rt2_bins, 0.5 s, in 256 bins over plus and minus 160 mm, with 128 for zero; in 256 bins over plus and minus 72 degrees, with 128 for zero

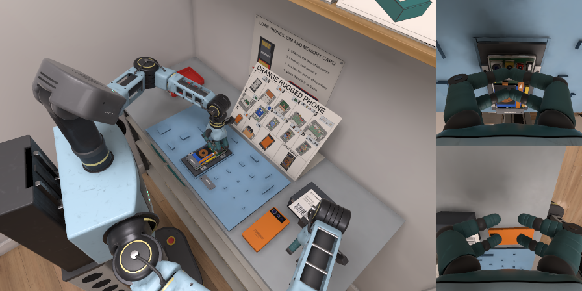R 486 -326 112, 0 0 -100, -98 -20 0, 22, tips 19 -19 109, 19 19 109, -19 19 109, -19 -20 109. L 436 183 40, -8 -2 -100, 21 -98 0, 0, tips 19 6 109, 19 -7 109, -19 -7 109, -19 6 109. Base. Camera 144 -436 900, 28 56 -78, 90 -44 1

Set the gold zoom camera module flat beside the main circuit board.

0 128 128 128 128 128 128 204 128 128 128 128 128 128 128 128 128 128 128 128 128 127 116 128 128 128 255 128 128 128 128 128 128 128 128 128 128 129 128 128 128 128
